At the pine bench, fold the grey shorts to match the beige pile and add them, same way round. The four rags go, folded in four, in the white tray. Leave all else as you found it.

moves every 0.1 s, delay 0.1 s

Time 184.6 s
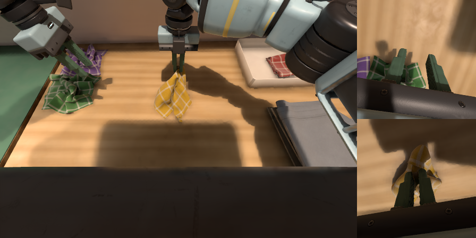C562 R495593344500600492600500500010e557540301 L428574327525597500500500400033e366538269 E500562

R500519526499501500500
R499518524499500500510
R499511515
R500503506500500500520
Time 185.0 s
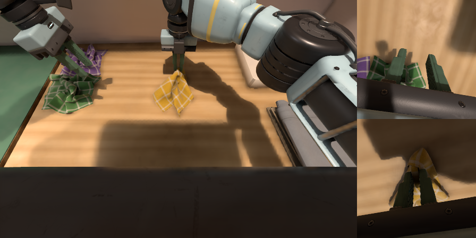C562 R496601354500599490600500500019e544544300 L428574327525597500500500400033e366538269 E500562

R501498503
R500495502501500500500
R500480502504500500500e510485503
R503463501507499500500
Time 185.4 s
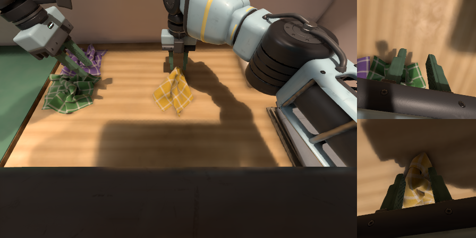C562 R496601356500599490600500500039e540544299 L428574327525597500500500400033e366538269 E500562

R508457496509497500500
R513460491509494501500
R521469484508492501500
R526477478507492501500
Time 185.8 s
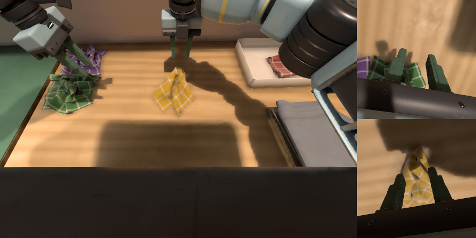C562 R500583354499600504600501506039e560532300 L428574327525597500500500400033e366538269 E500562

R530484473506492501500
R531488471505492501500e552492490
R532492469504493500500e548493487
R532494469503494500500e545497485
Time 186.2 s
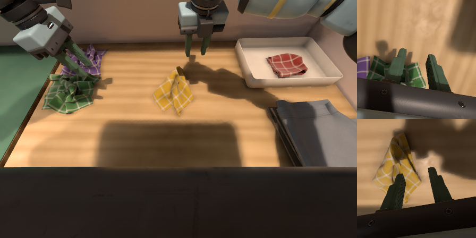C562 R512576342497599513598501518039e583529296 L428574327525597500500500400033e366538269 E500562

R532495469502494501500e543500483
R533497468502495501497e542499480
R533498468503495500500
R531499470503495500500
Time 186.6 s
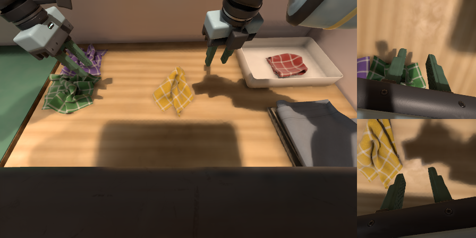C562 R526574329495598517597501526036e602529287 L428574327525597500500500400033e366538269 E500562

R520500480
R508501493
hold
hold
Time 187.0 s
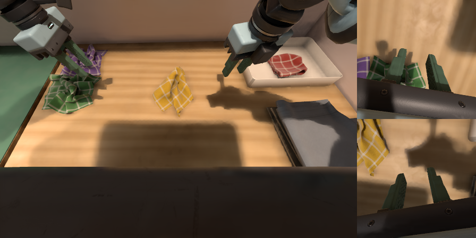C562 R533574322494598520596500530036e608529283 L428574327525597500500500400033e366538269 E500562

hold
hold
R490503497499503500500 L502502498499493500500
R481506494498506500500 L504503496499487500500
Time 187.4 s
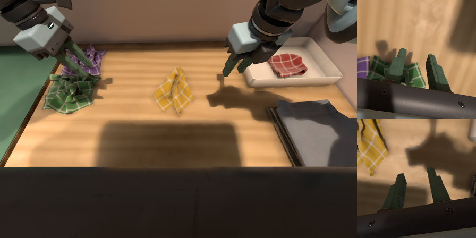C562 R533574322494598519596500529036e608529283 L428574327525597500501500400033e366538269 E500562

R477508493498507499500 L504505495500484501500
R478509493498508499503 L504505495500484501500
R479510493498508500500 L505504494499484500500
R479511493498508500500 L505504495499484500500
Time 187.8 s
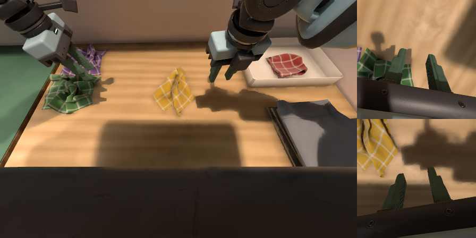C562 R523578319497599517598500518039e600530289 L430576325523597505525499403033e365538268 E500562

R479511493498507500500 L505504495500484501500
R479512493498507500500e482500509 L504504495500484501500
R480513494498508500500 L504504494500484500500
R481513494498508500500 L505504495499484500500
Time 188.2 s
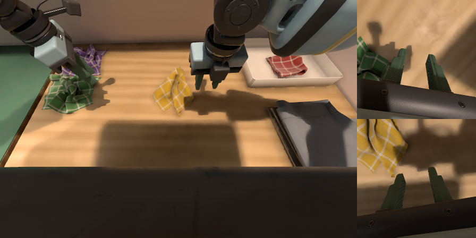C562 R513584316499599514600500505039e590531294 L432578322521597511550499413033e364539266 E500562

R481514493498508500500 L505505495499484500500
R482515492498508500500 L505505495500485501500
R482515492498507500500 L504504494500484501500e500497500
R482515493498506500500 L504504494499484500500e500497500
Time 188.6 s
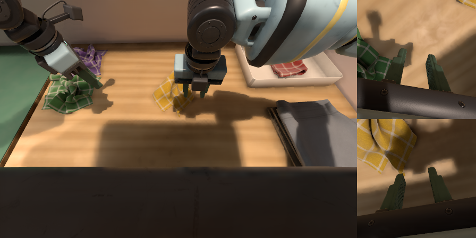C562 R506589313501599511600500495039e583533296 L434580320517597515567499426033e364539266 E500562

R483516493499504500500 L504504494499484500500e501498501
R484517494 L504504495500484501500
R485519494 L505504495500484501500
R487519494 L505504494499485500500
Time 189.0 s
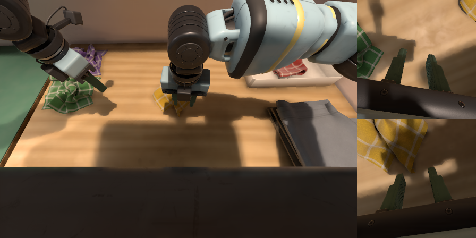C562 R498597310501600510599500490039e574538299 L436582318512598518585499447033e365538268 E500562

R492511497 L504504494499485500500
L504505494500484501500
R500500500 L504505494500484501500
L504504494499484500500
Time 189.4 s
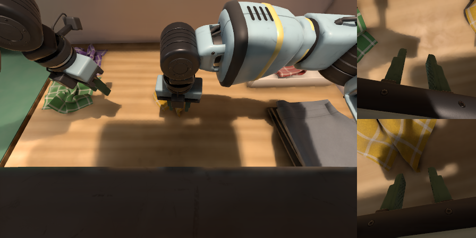C562 R496600309501599510600500490039e572540300 L438584315507598520595500468033e366538269 E500562

L504504494499484500500
L504504494500484501500
L504504494500484501500e505497506
L504504495500485500500e506498506
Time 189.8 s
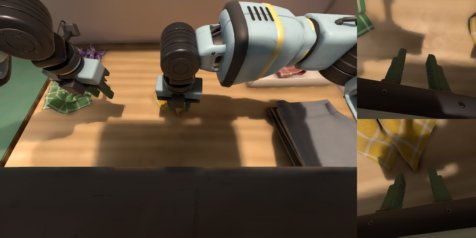C562 R496600309501599510600500490039e573540300 L440585313502598520599500489033e368539271 E500562

L502502497500491500500e503497503
L501501499
hold
hold
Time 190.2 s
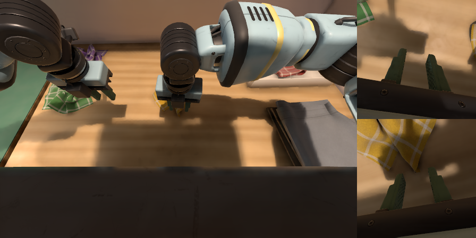C562 R496600309501599510600500490039e573540300 L441586312500598520600500500033e369538273 E500562

R500506500
R500513501
R500516501
R500515501
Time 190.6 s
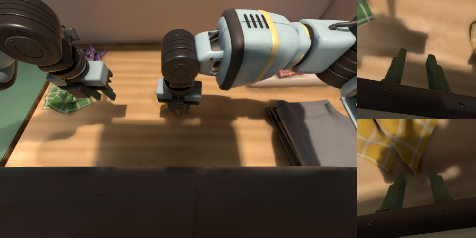C562 R496604309501599510600500490039e572541300 L441586312500598520600500500033e369538273 E500562

R499515501
R499514501
R500509500
R500503500
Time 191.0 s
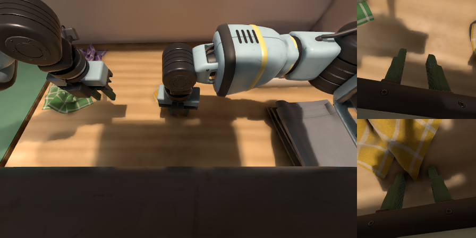C562 R496610309501600510600500490039e572546300 L441586312500598520600500500033e369538273 E500562

hold
R500500500500500500491
hold
hold
hold
